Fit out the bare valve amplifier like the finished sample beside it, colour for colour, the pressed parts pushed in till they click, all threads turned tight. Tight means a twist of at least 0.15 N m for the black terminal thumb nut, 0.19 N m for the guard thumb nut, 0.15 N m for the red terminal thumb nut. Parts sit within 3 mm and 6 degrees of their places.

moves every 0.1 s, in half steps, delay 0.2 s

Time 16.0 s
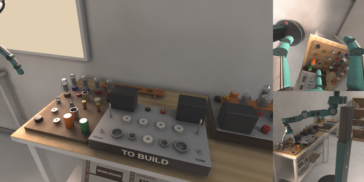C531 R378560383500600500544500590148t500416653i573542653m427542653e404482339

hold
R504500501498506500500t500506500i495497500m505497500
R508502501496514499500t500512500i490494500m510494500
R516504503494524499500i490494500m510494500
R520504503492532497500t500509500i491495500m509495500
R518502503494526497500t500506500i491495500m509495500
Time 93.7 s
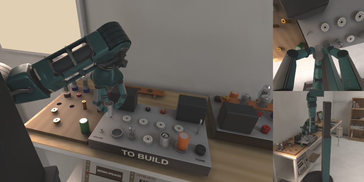C531 R480580363500600501545501411024t500479652i517510652m482510651e429540322

R560500465498532500500
R547512473498524500500
R531520481500516498500
R514522490500508498500
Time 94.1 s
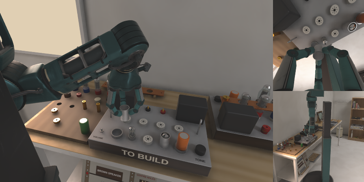C531 R494578354499600500520500402024t500479652i517510652m482510651e436540324

R505518497
hold
hold
R500500502
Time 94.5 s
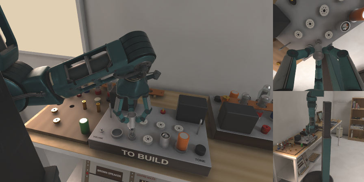C531 R498582352500600500512500401024t500479652i517510652m482510651e437540324

hold
hold
Ri483489490m516490491
Ri483489490m516489491
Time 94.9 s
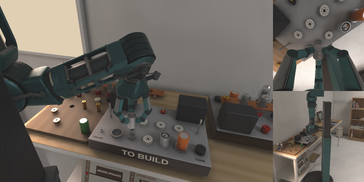C531 R498583352500600500512500401024t500479652i517510652m482510651e437540324

Ri483489490m516489491
Rt500517491i479486487m520487488
R500502498t500526485i469481477m530481478
R502506498502500498500t500528484i467479474m533480476
R502516500i466479473m532480475
R500526500502500500500t500526486i469480477m529482479
R498530500t500520490i475484484m523486486
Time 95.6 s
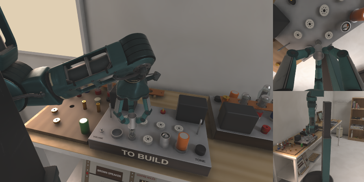C531 R498583352501600501512501401023t500480651i517510652m483510651e436540324

R500530500i475484484m522486486
R500530500i475484484m523486486
R500528500i475484483m523486485
R500522500i475484483m523486485
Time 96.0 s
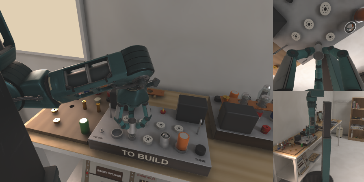C531 R498589352500600502512502401024t500479651i518510652m483510651e435540324

R500516500i475484483m523486485
R500514500i475484484m523486486
R500514500i475484484m523486486
R500512500i475484483m523486485
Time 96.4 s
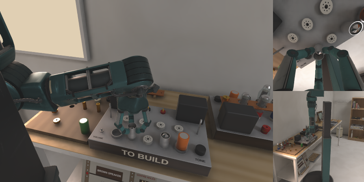C531 R498594352500600502512502401024t500479651i518510652m483510651e435540324

R500512500i475484483m523486485
R500512500i475484483m523486485
R500514500t500521489i474483482m524485484
R500520500t500524487i471481479m527483481
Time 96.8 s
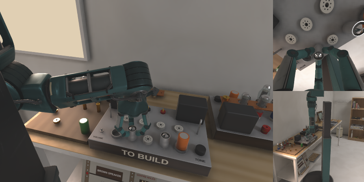C531 R498597352500600502512502401024t500479651i517510652m483510651e435540324

R498522500t500527485i468479476m530481478
R498522500t500528484i466480474m533481476
hold
hold
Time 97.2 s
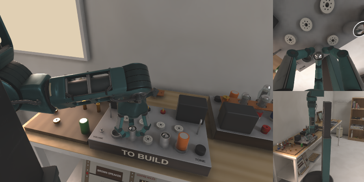C531 R498598352501600502512502401023t500480651i517510651m483510650e435540324

R500516500t500515493i481489489m518490490
R500510500t500500501i499500500m501500500
R500506500t500499500i501500500m499500500
R500502500t500499500i501501500m499500500
R500500500t500499499i501501500m499501500
Rt500498500i501501500m499501500
